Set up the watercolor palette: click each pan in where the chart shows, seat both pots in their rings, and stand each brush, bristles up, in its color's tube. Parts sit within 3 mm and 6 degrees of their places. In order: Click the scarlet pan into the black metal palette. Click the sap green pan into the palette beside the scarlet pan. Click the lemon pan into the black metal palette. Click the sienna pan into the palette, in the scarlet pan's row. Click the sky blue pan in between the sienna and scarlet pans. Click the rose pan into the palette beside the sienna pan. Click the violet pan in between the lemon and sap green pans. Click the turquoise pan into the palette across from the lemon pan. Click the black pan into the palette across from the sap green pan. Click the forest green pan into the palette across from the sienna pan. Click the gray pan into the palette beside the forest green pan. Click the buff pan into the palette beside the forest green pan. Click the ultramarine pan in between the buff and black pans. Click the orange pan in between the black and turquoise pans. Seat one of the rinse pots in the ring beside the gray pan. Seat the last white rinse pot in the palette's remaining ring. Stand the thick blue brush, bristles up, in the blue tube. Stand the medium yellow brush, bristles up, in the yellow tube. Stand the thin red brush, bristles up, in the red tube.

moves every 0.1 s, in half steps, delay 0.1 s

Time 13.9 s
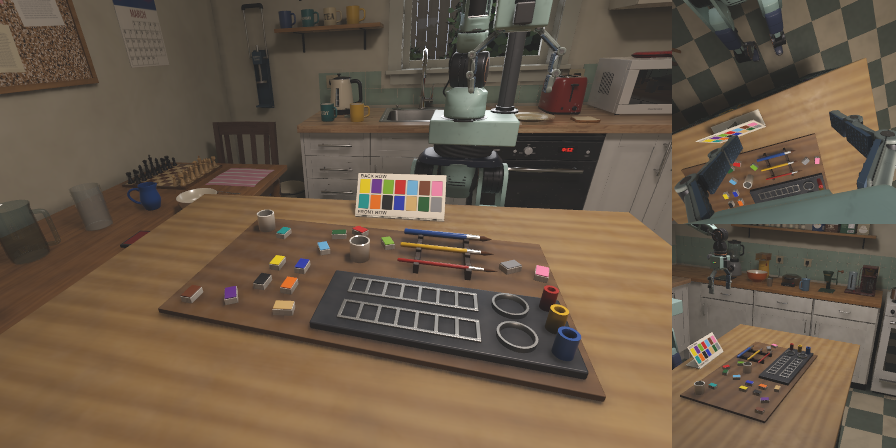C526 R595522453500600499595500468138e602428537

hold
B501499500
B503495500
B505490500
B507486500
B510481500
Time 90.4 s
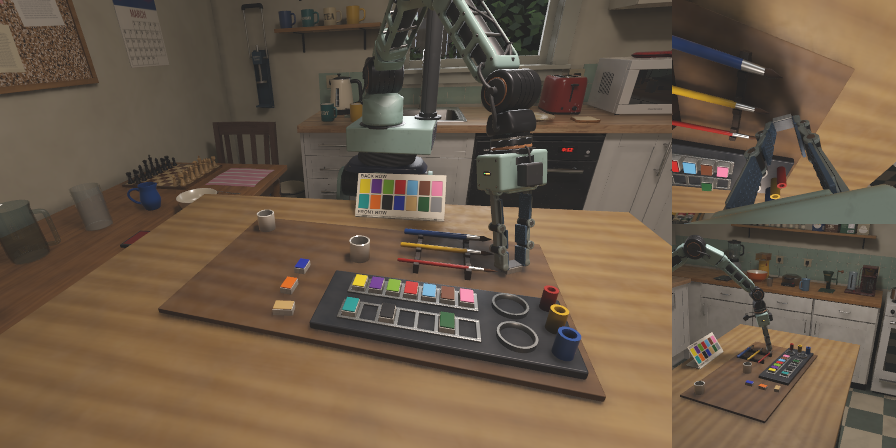C526 R577582383508596474596500528031e546464468

R493486494500496500500e485496501
R485462482499488504500e475492503
R469452465498472508500e464500496
R453462445496456509500
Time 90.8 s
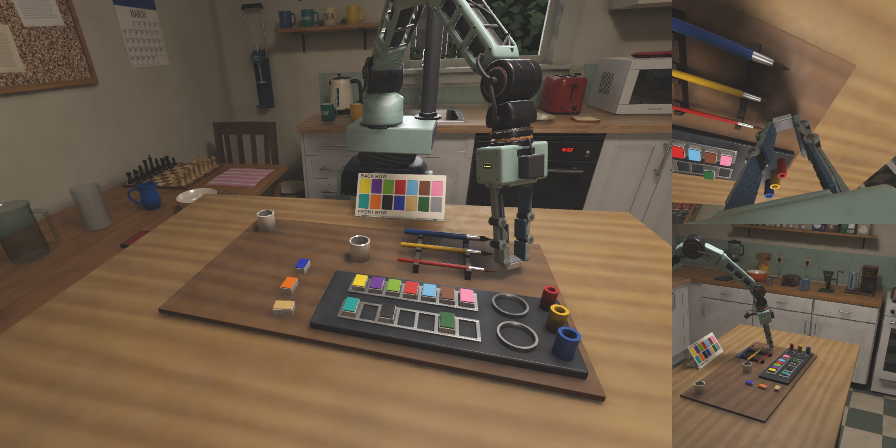C526 R575577380507596474594502535031e544463468

R439480431495446511500
R436490429493442513500
R436492427489442512500
R438492427488442510500
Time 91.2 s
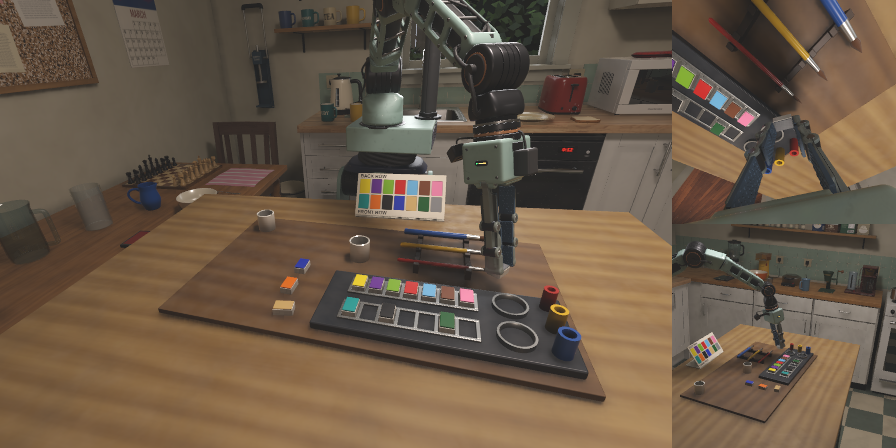C526 R562572366509596474572512569031e533470463

R439492425488442510500
R440496428486444507500
R446502437487448505500
R454510449487458503500
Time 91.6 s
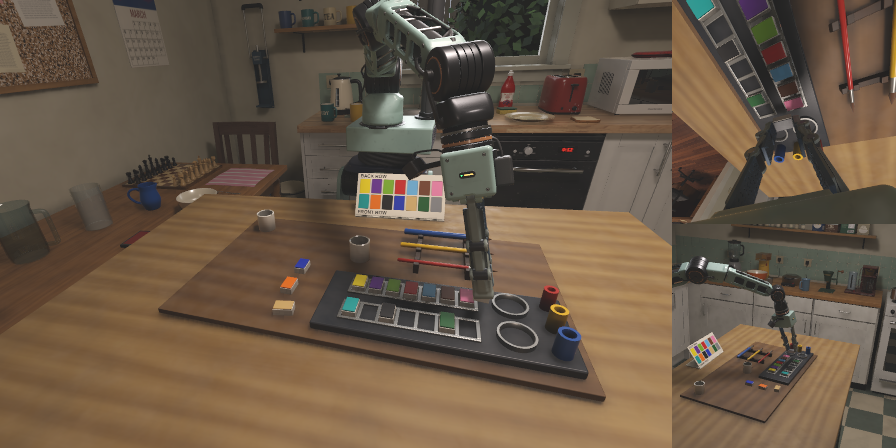C526 R549571350516594470536523591031e524485457

R472512467491474502500
R489506485
hold
hold
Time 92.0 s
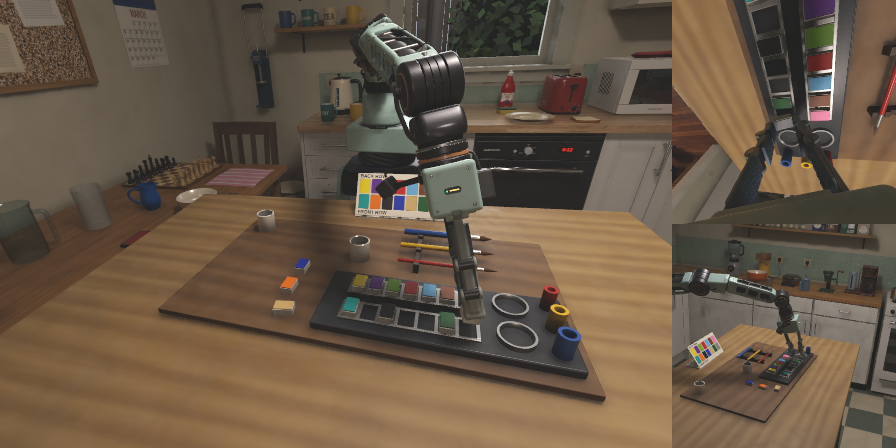C526 R544573345520593469521527594031e522497453

hold
R500504498500510502500
R502508498500516500500
R504510501500512500500
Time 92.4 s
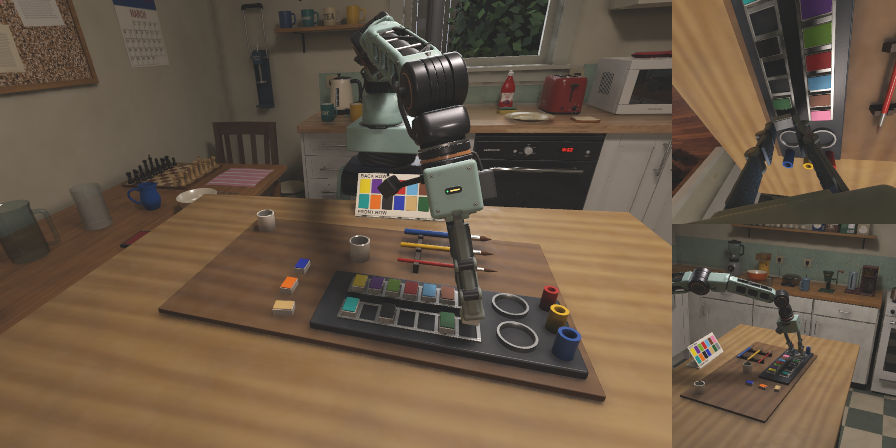C526 R544573344517593468525527593031e523496453

R500512500
R500514500
R500512500
R500510500
